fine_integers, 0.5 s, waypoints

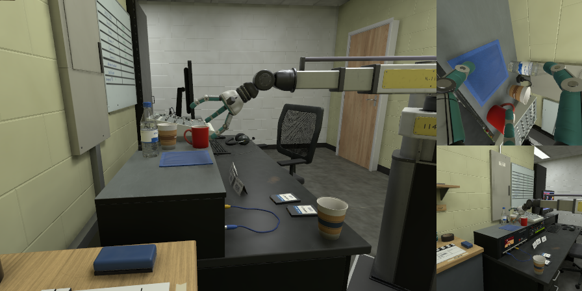R 569 -678 154, 51 -66 -56, -21 -72 66, 128, tips 0 -72 146, 62 36 147, -62 36 146. Camera 1225 -90 270, -76 -61 -23, -63 78 -1
56873,-67842,15363,22612,82,7320,12827,0,-7236,14645,6225,3617,14650,-6231,3616,14649

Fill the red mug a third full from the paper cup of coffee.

52701,-82159,15422,22300,-5096,8310,12870,0,-7245,14640,6253,3641,14642,-6257,3641,14641
